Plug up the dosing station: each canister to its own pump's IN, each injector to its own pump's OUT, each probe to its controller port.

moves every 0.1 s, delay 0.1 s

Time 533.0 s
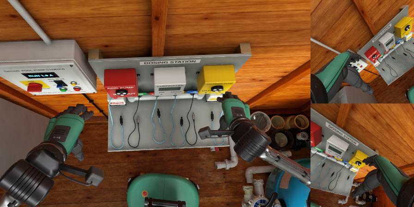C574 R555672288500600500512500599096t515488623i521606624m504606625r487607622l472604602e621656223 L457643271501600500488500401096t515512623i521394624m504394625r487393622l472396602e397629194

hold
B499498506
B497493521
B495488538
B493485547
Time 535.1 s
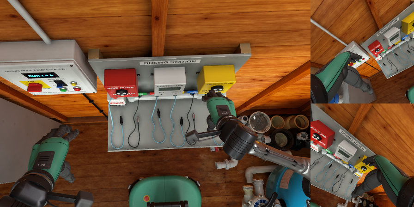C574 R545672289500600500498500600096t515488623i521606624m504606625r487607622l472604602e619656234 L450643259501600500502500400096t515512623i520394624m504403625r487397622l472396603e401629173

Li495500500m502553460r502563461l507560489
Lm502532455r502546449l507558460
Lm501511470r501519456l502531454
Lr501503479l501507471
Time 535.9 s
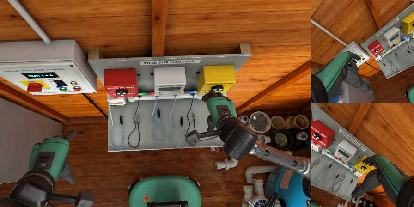C574 R545673289500600500498500600096t515488623i521606624m504606625r487607622l472604602e619656234 L450643259501600500502500400072t515512623i515395624m506456575r490460567l478461561e401629173

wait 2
Ri498500500m500487500r500495501
Ri496500500m500461491r500472499l501485506
Ri495500500m501443468r501440477l505454502
Rm502453453r502441452l507436478
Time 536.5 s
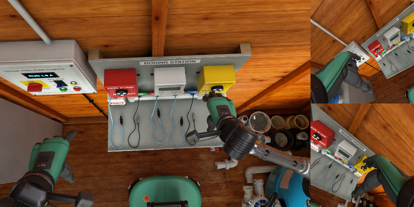C574 R545673289500600500498500600089t515488623i518605624m504580622r487589622l472596606e619656234 L450643259501600500502500400072t515512623i515395624m506456575r490460566l479460560e401629173

Ri498500500m502476459r505465447l506452454
Rr503491467l504480458
Rr500500488l501499477
Rr500500497l501500495
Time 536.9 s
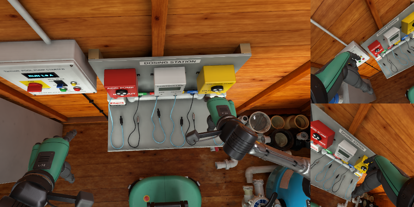C574 R545672289500600500498500600072t515488623i516605624m506544575r491540568l478538564e619656234 L450643259501600500502500400072t515512623i515395624m506456575r490460566l479460560e401629173

Rl501501497
Rl500500498
hold
Rl500500499 Li500502501
R501501500500498500500t500506501i499495501 L501503501500501500500t500494502i500512502
R502503501499495500500t500511501i499489501 L503508502501503501500t500489501i500517501
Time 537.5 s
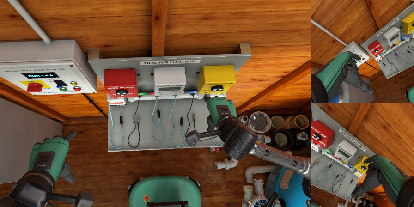C574 R545673289500600500498500600072t515488623i516605624m506544575r490540567l479539560e619656234 L450643259501600500502500400071t515512623i515395624m506456575r490460566l479460560e401629173

R503508502499490499500t500512501i500488501 L507517506501507503500t500489501
R505513504498484498500t500513500i500487500 L511527510502511505500t500488500i500510500
R507519506499476498500t500513500i500487500 L515539514503516507500t500489500i500511500
R510524508500470498500t500513500i500487500 L519548517504521508500t500488500i500513500
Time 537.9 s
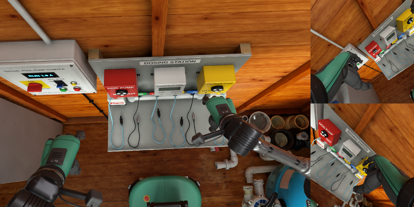C574 R547678290503600498475502597045t515505624i515587625m506544575r490540567l479539560e623660231 L454654262495600503486502401045t515496625i515416625m506456575r490460566l479460560e400632176

R511528508503467498500t500514500i500487500 L521554518505524510500t500488500i500512500
R512530507506466498500t500512500i500488500 L522556518506526511500t500490500i500512500
R513532507510466498500t500510500i500488500 L522557518508528512500t500490500i500512500
R513533507513467498500t500508500i500489500e520516478 L522557518509529512500t500491500i500505500
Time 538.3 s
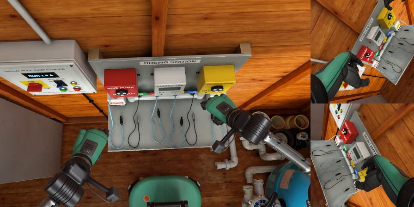C574 R551688293505600505437499578025t515519624i515574625m506543575r490540567l479539560e629666226 L462674269484598513456505410027t515485625i515429625m506456574r490460566l479460560e399634180

R514534506516468498500t500509500i500495500e520514476 L522557518510530513500t500490500i500505500
R514535506519470497500t500499500i500499500e518513476 L521557517512531513500t500489500i500503500
R515537506522473496500t501510498i502488497m500500498r500500498l500500499e516514476 L521557517514532513500t500490498i501513497m500500499r500500499l500500499
R515536507524475495500t500502500i500498500m500500499r500500499l500501500e515511476 L520556516515532512500t500499500i500502500m501500500r499500500l500501500
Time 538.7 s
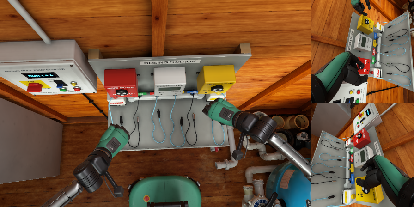C574 R557703297502595531410489542015t515525624i515567625m506543575r490540567l479539560e636672216 L470697277478590537422506438012t515473625i516436626m506456574r490460566l479460560e401634189

R514536506526478493500t501509498i501492498l500500499e513510477 L519553515516531511500t500496499i500503499
R513535506527481492500t501520493i502483493m500500498r500501498l500501498e511508479 L517550514517529509500t501484495i502512495m500500498r500500498l500500499
R511532505524484491500t500502500i500499500m500500501r499500500l501500500e508506484 L514545511517526508500t500499500i500497500m499500500r501500500l500499500
R509526505521488491500t499494502i499509503l500500501 L511537509515521506500i499494502l501500500e497535514
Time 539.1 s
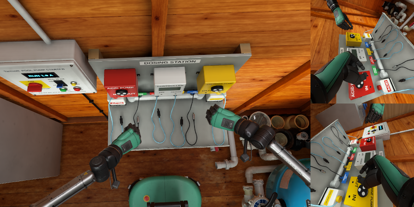C574 R563717300498578562401491509000t516539621i517552621m506543572r490540565l479540558e641677207 L478718284487576564403503476000t516462622i517447622m507456573r490460565l479461559e402641201

R506518503515492493500i498513504r500500502 L508526507511515504500m500500501r500500501l500500501e499525510
R504511502510495496500 L505516505508510502500e499519505
R503506501505498498500 L502508503505505501500e498513501
L500503501502502500500
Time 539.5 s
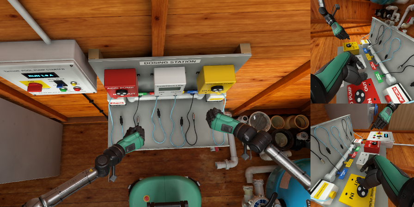C574 R565723302498565576400499497009t515530624i515564625m506543574r490540566l478539559e642678203 L482727287497565576400500496008t515469624i515437625m506456574r490460566l479461560e402653206

Rt500499500
hold
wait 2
L499500500
L495499501500499501500
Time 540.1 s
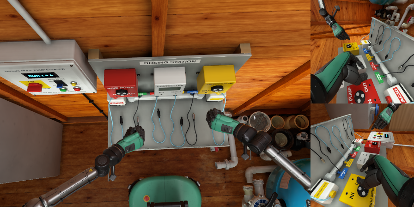C574 R565724302498564576400500498010t515529624i515565625m506543574r490540566l478539560e642678203 L482727287498564577400500497008t515470624i515437625m506456574r490460566l478461560e401654205

L487497503501497502500
L477495504502495503500
L469495504503493503500
L462494503503491504500e491503476
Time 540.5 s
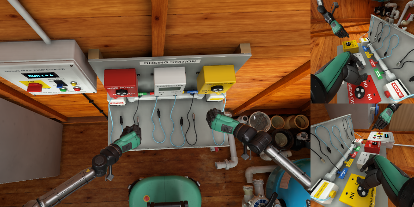C574 R565724302498564576400500498010t515529624i515565625m506543574r490540566l478539560e642678203 L477726288493563577400498493008t515470624i515437625m506456574r490460566l478461560e400653203

L457493502502489504500
L455493500502488504500
L456493498502488503500
L459496495501488502500
